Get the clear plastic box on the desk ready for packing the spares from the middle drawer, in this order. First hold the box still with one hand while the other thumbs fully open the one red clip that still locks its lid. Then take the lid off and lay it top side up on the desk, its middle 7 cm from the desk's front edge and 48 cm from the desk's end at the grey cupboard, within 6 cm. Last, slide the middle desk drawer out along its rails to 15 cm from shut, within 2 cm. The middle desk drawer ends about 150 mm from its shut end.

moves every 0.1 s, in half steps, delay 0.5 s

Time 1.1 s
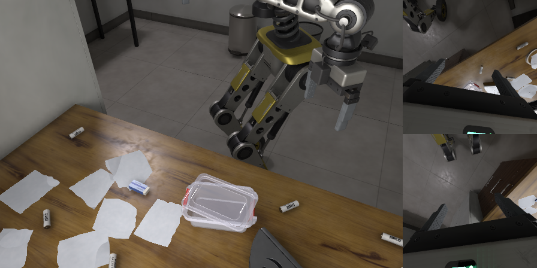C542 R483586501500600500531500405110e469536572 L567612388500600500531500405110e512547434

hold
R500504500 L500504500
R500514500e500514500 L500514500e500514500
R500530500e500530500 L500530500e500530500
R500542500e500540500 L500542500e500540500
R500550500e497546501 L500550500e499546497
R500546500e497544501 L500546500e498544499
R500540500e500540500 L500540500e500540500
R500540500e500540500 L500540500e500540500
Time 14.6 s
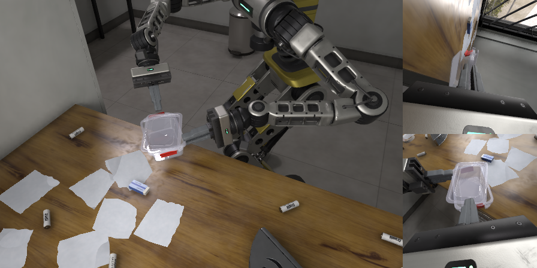C542 R468643430521564426404500472000e470602541 L486649407406516470485401495006e609633422

R495510511
R495510515
R496512518
R495514520
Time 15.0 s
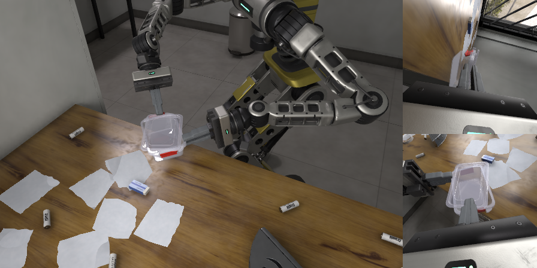C542 R468644429521563426404500472000e471603540 L486649407406517470484401495007e610633422

R491518518
R487524516
R487530516
R487536516
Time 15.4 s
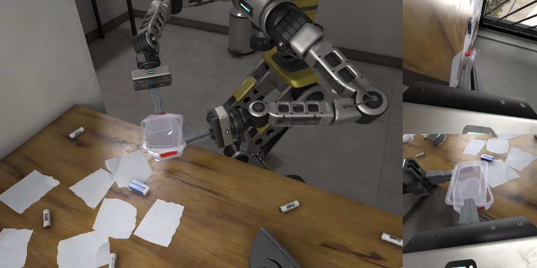C542 R467644432521563425404499472000e469603543 L486649407406517470484401495007e609633422

R496534509
R500528504
R501522503
R503524499
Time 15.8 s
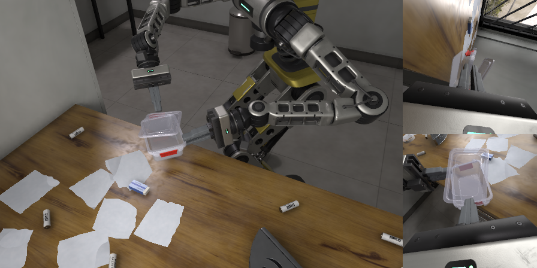C542 R465647435521563425404499472000e467604546 L486649406407517468484401495007e609633422

R504518493
R504510487
R508506484
R508504484
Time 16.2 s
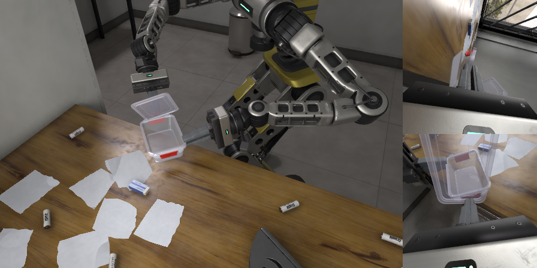C542 R465653437521564426404500472000e467607548 L486649406407517469484401494007e609633422

R510502485
R510502485
R512502486
R512500490
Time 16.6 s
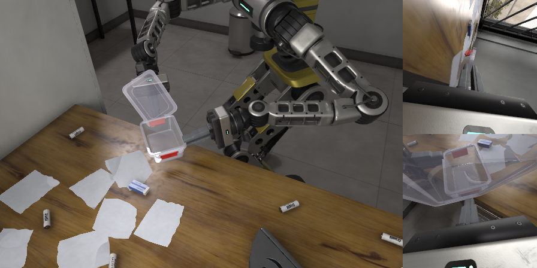C542 R465654435521564426404499473000e468608546 L486649405407517467484401494007e609633422

R510500498
R508500506
R504498513
R503498517e490490515
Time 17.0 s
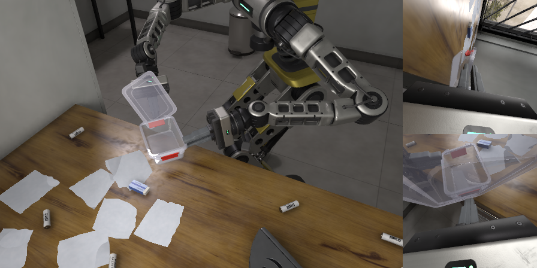C542 R464655434520564426404499473000e468609544 L487649404407517466484401494007e609634422

R501498512e494492513
Re497496501
R497498501
hold
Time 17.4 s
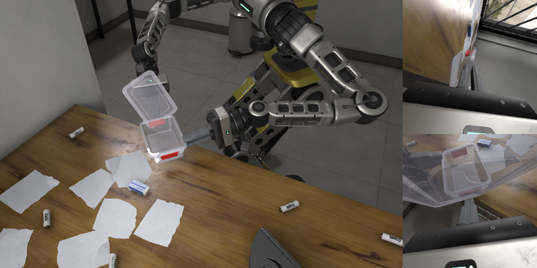C542 R465654436521564426404500473000e467608547 L486649406407517468484401494007e609633422

hold
hold
L500502500501500498516
hold
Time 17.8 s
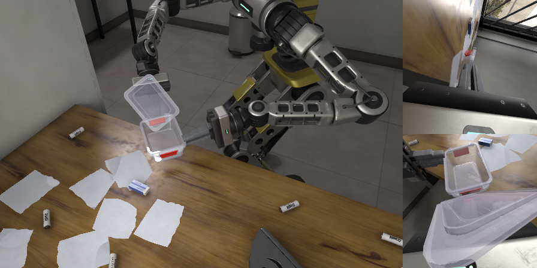C542 R465654438521564426404500472000e466607548 L486649406406517469484401495007e609633421

hold
hold
L512498504
L530498511
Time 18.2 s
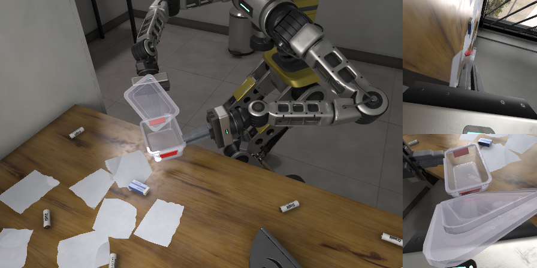C542 R465654438521564426404500472000e466607548 L486649406406517469484402494023e609633421

L536498518496500500500
L525500521490500502500
L511502519482498500500
L504500511471498499500
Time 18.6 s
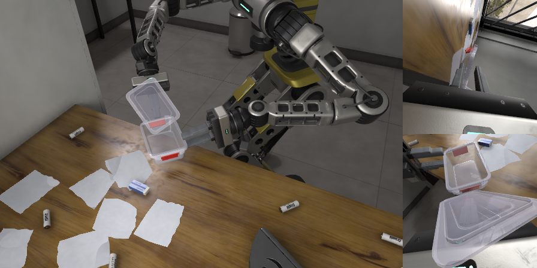C542 R464654438521564426404500472000e466607548 L487649407406518470483402494023e610632422

L500498509464498500500
L499500511462500499500
L498500513462500499500e495526520
L497500514462498499500
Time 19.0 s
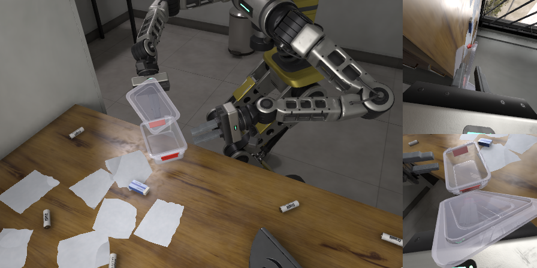C542 R465654438521564426404500472000e466607548 L492649411407515468483401502023e616635428

L496502516462498499500
L496502518464498500500
L496500518464498500500
L496500518462498499500
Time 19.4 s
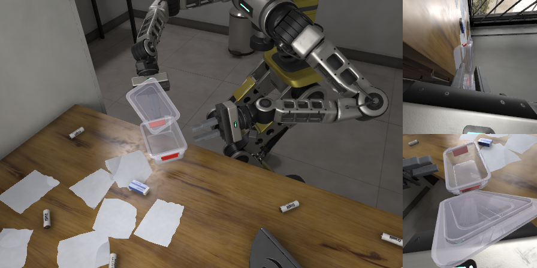C542 R465654438521564426404500472000e466607548 L492649413407507464482406529023e615641433

L498502517462500499500
L498502517463500497500e498524530
L497500519463498497500e496520527
L496500518464498500500e495522529
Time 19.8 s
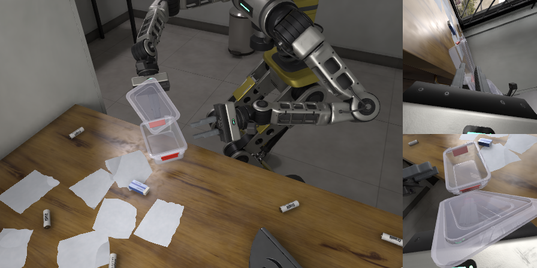C542 R464654438521564426404500472000e466607548 L491649417408495462480420557023e614648439

L497500519464500500500e496516522
L496502521462500499500e496506504
L496502521462498499500e495498488
L496500521462498499500e495494479
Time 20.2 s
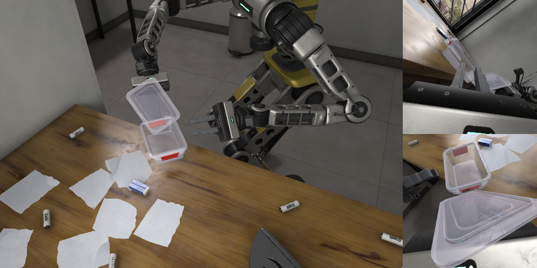C542 R465654438521564426404500472000e466607548 L491649421408486463478440577023e613654446

L497500519462500499500e495492479
L497500519462500499500e494494481
L496502521462498499500e493496483
L496502521462498499500e492496485
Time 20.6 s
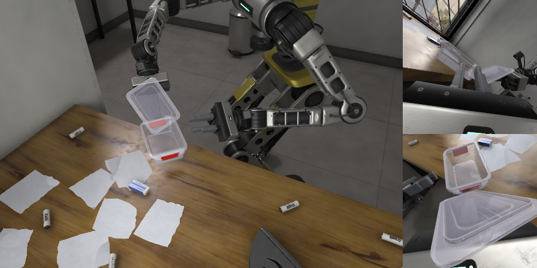C542 R465654438521564426404500472000e466607548 L490650425408478467477460589023e612656448

L496500521462498499500
L496502521462500499500
L496502521464500500500
L495504520464498500500
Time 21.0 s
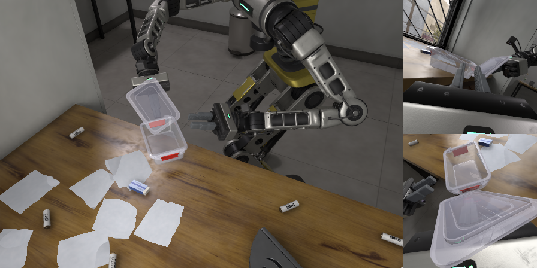C542 R465654438521564426404500472000e466607548 L489650430408471473476488596023e611655444

L496504521462498499500
L496502521462498499500
L496502521465500498500
L497504519465500498500
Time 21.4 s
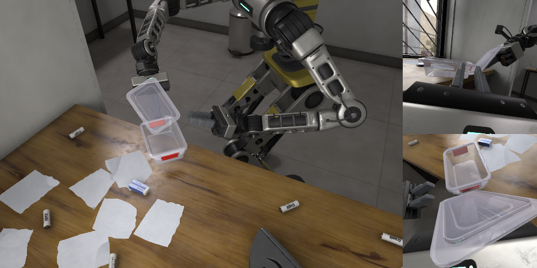C542 R465654438521564426404500472000e466607548 L488650435408465483475519595023e609654441

L499504515471498499500
L498502513480498499500
L498500508489500499500
L499500502
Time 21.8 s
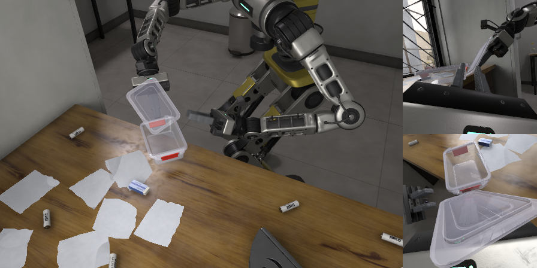C542 R465654438521564426404500472000e466607548 L487651439408462491474541587023e608654439

hold
L500500500500500500500
L500500500
L496504496495502502500
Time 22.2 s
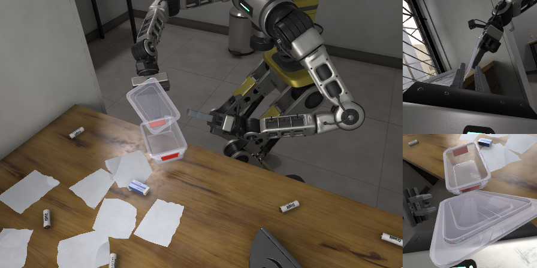C542 R465654438521564426404500472000e466607548 L487651441408462496474555579023e607654438

L489510490486506502500
L485512490480508504500
L484508492480508504500
L485504495487506503500
L484500496495504502500
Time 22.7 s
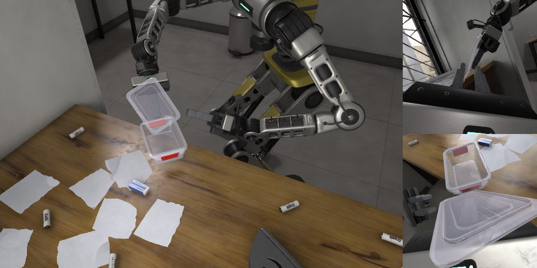C542 R465654438521564426404500472000e466607548 L487652441408461497474557578023e607654437

L482496500
L481492502
L487494500
L494498499
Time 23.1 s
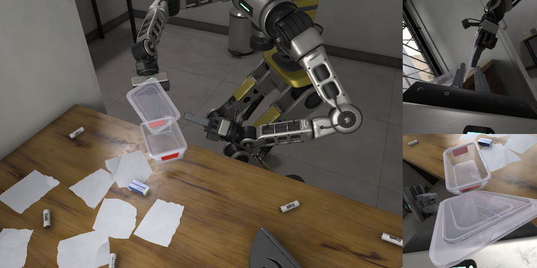C542 R465654438521564426404500472000e466607548 L483654439409460508477566572023e601652430

hold
hold
L500500500500500500478
hold
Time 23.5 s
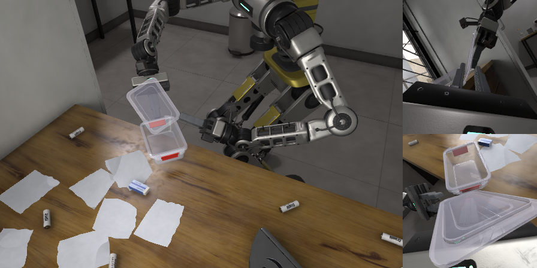C542 R464654438521564426404500472000e466607548 L480652439409459509477566571023e599653430

hold
hold
hold
hold
R495502520
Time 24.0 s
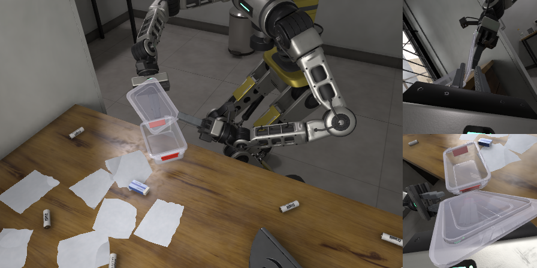C542 R465654438521564426404500472000e466607548 L480652439409460509477566571004e598653430

R487504538
R484506550
R485506553 L501498503
R479502563 L496494512507500499500
R476500575 L492490521513502500500
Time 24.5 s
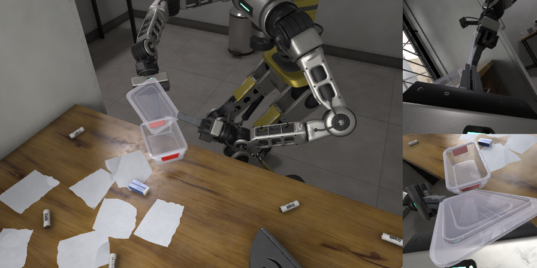C542 R464654439521564426404500472000e466607550 L480653439409460509477566571003e598653430

R477500578 L494488521517502502500
R479500574 L496488518521502502500
R481500560 L496488513526504502500
R487500543 L496490509530504502500
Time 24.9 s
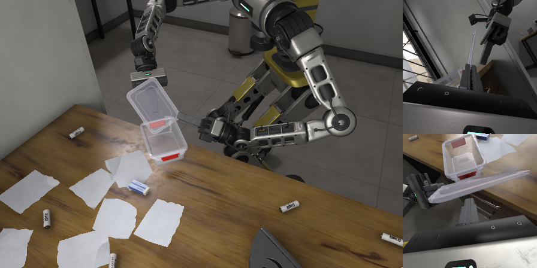C542 R460655451521564426404499473000e461606562 L479652440409460508478565573003e599654430

R495500520 L496490509533504501500
R497500505 L497488510530504502500
L498490508526504502500
L499494506520504501500
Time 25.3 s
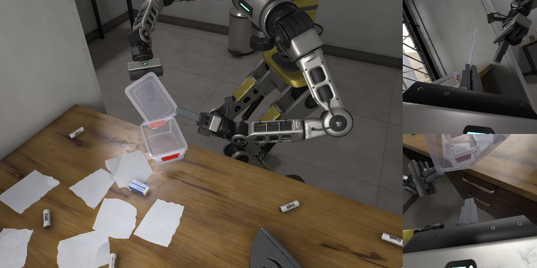C542 R455655466521564426404499473000e459606577 L478650444409458504478554581003e598658434

hold
L500500500503500499500
hold
hold
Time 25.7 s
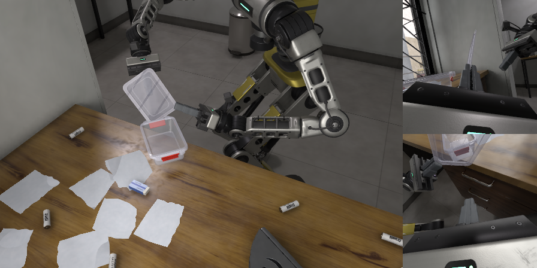C542 R454655470521564426404500472000e459607579 L477647446410457496480534592003e597661439

L500498500
R500490500e500486500 L500490500e500494504
R502474501e500470500 L500474500e500478504
R502458501e500458500 L500458500e501464503
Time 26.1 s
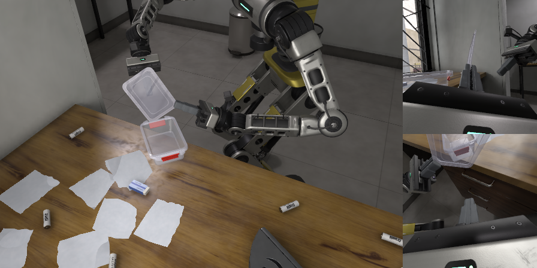C542 R454655470521564426404500472000e459607579 L477647446410457495481527594003e598661439

R499450502e500454500 L500450500e501460503
R500454500e500458500 L500454500e500460500
R500458500e501460498 L500460500e500460500
R500462500e501460498 L500460500e500460500
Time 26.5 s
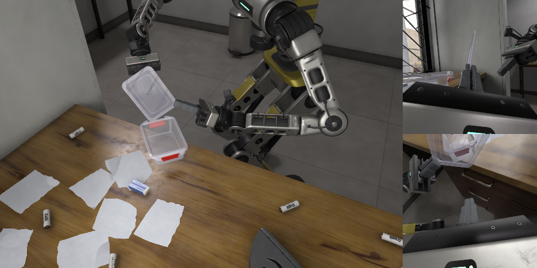C542 R454652470521564426404500472000e459603579 L477644446410457495481527594003e598659440

R500468500e501464498 L500466500e498460499
R500482500e501476498 L500482500e496468498
hold
hold
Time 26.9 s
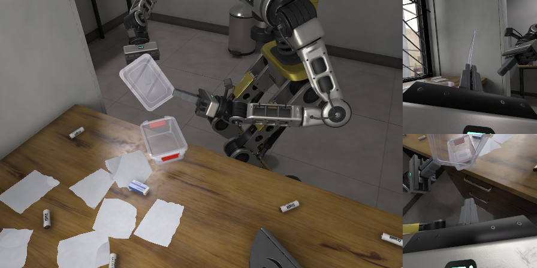C542 R454641470521564426404500472000e459594580 L477633446410457495481527594003e598650440

hold
hold
hold
Le497496492
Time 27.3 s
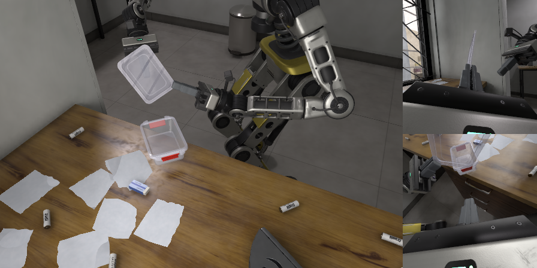C542 R454638470521564426404500472000e459588579 L477629446410457495481527594003e598644440

Le496490482
Le493486474
L502500496507500499500
L505498489516500499500
L508498484524500496500
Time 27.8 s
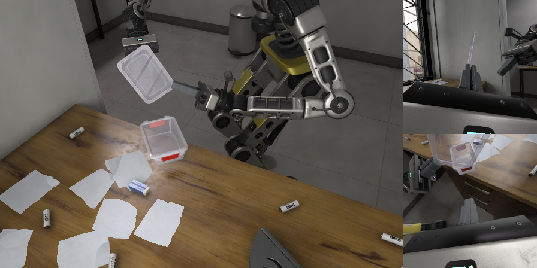C542 R454638470521564426404500472000e459588579 L477629446410457494481527594003e598644439

L511498479532500494500
L513498475537498494500
L513498475537498494500
L512500477537498494500
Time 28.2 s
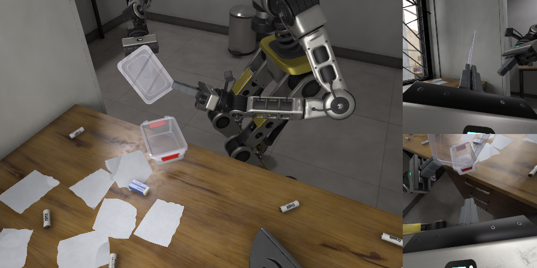C542 R454638470521564426404500472000e459588579 L478629445410458492481522596003e598642437

L512500477538498492500
L513498475538498492500e519506534
L513498475537500494500e518502527
L515500474537500494500e518494513
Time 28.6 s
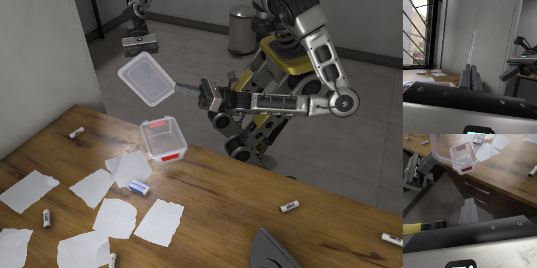C542 R454638470521564426404500472000e459588579 L480629440408466481481497598003e602642441

L516502472537498494500e518480487
L516502472537498494500e518468464
L518504473537498494500
L519506476538498492500e518454451
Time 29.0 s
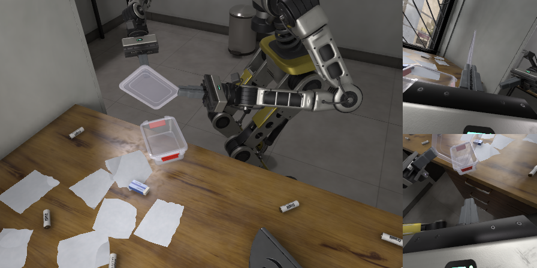C542 R454638470521564426404500472000e459588579 L483629435407477473480471593003e606644449

L519506476538500495500e517450453
L522506473537498498500e522466482
L526506470536496504500e527488518
L530508470535494511500e529504544
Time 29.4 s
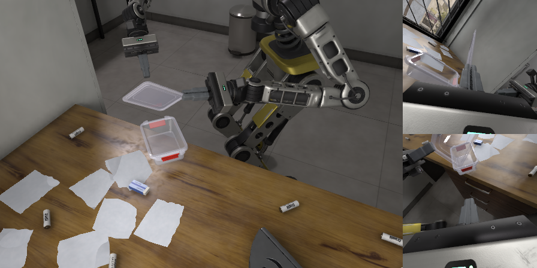C542 R454638470521564426404500472000e459588579 L487629429406490467477447581003e610637443

L535510466533492514500
L538514463532492516500
L545516460532492516500
L548518457532492516500
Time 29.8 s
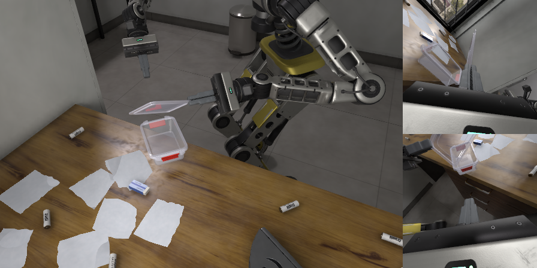C542 R454638470521564426404500472000e459588579 L492630423406501465476426563003e615630439

L548518457534492517500
L546516458534494517500
L546516458533494514500
L538516465531492513500
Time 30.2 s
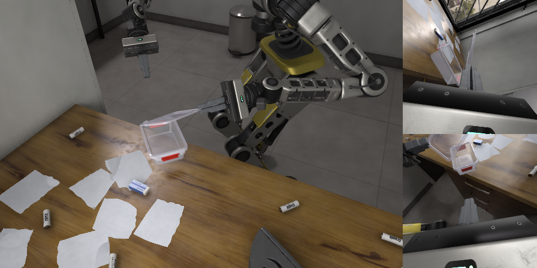C542 R454638470521564426404500472000e459588579 L501633415409499459482410541003e621633454

L528514476530492515500
L521524479522494509500
L521540479511498501500
L516554486504500496500
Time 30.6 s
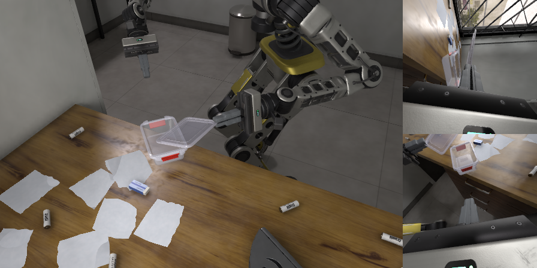C542 R454638470521564426404500472000e459588579 L510637407410499455492402519003e623634465

L504558496503500495500
L495550502503500495500
L494536504
L490522506502500496500
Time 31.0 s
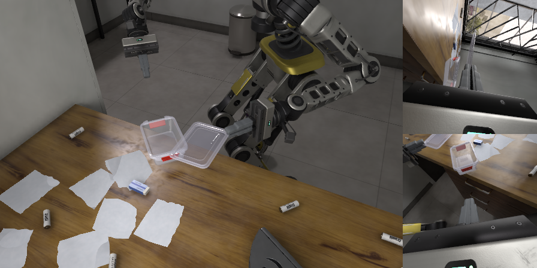C542 R454638470521564426404500472000e459588579 L516642402413501451499400500003e623635470

L486514506
L486512506502500496500
L487512507
L493506505
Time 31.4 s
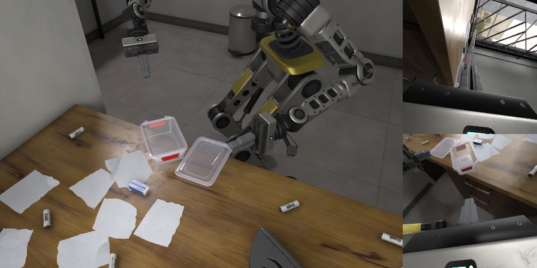C542 R454638470521564426404500472000e459588579 L517653401413505451496400497003e620639472

hold
L500500500
hold
L500500500500500500515
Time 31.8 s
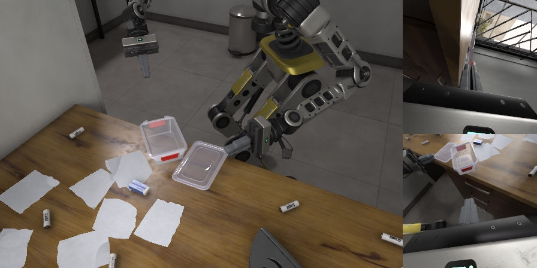C542 R454638470521564426404500472000e459588579 L514656402413507451494400496003e619640471

L500496500
L498488499
L498490499503498495500
L498496499507494490500
L499500497513490484500
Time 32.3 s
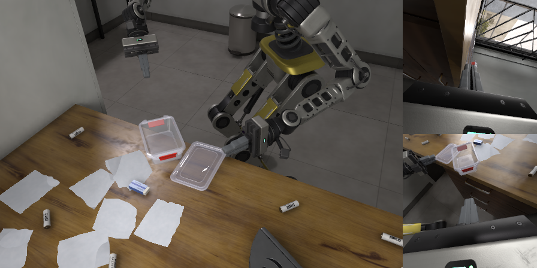C542 R454638470521564426404500472000e459588579 L513657402413508451494400496011e619640471

L499502497515486479500
L500504500516482477500
L500504500516482477500
L502504501516484477500
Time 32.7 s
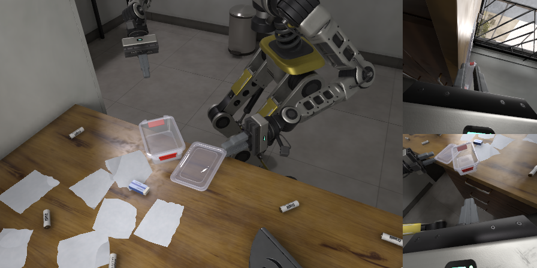C542 R454638470521564426404500472000e459588579 L513655402414512450490401493018e621637466

L502504501515486479500e483452413
L509502504510490485500e489452432
L520500510504494491500e505470480
L520494510501500498500e519488516
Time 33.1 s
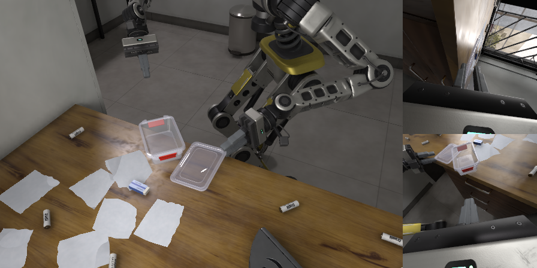C542 R454638470521564426404500472000e459588579 L513656402425532443475405479018e624627449

L513490509497508505505e522494531
L505482507493516510500e526494538
L499472506488522514500e526496542
L487472507490526515500e516500530
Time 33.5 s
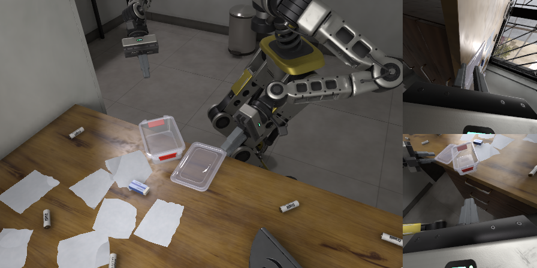C542 R454638470521564426404500472000e459588579 L515656403434545440466411470018e623618438

L474476507490526515503e501508512
L457482510491522513500
L443490512495518511500
L436494512496516507500
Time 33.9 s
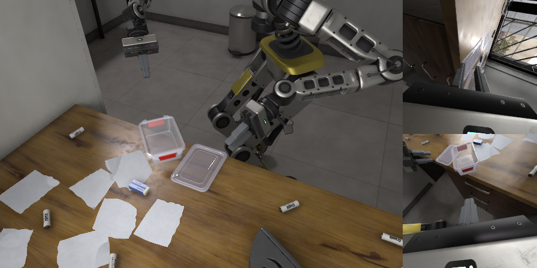C542 R454638470521564426404500472000e459588579 L517652405425538446470407478023e628617445

L436496512496514507500
L440496512496512507500
L447496512497512505500
L465498507498510504500
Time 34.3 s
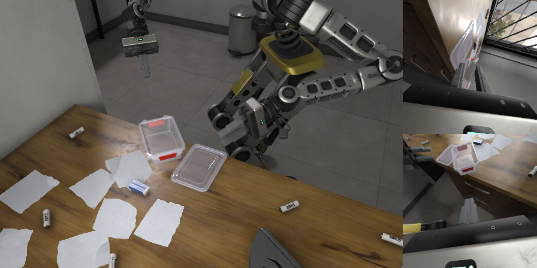C542 R454638470521564426404500472000e459588579 L508648407413527458476404488026e625621444

L487500503
hold
hold
L484506496
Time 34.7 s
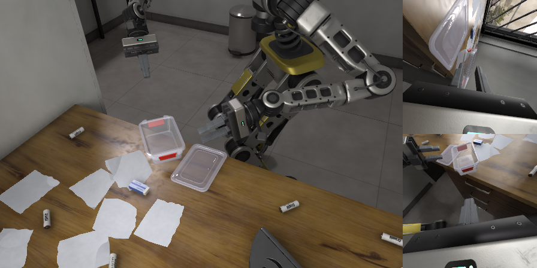C542 R454638470521564426404500472000e459588579 L494647410408521467480402493026e616626436

L468512493501500498500
L468510493
L476504495
L480502495
L483502494
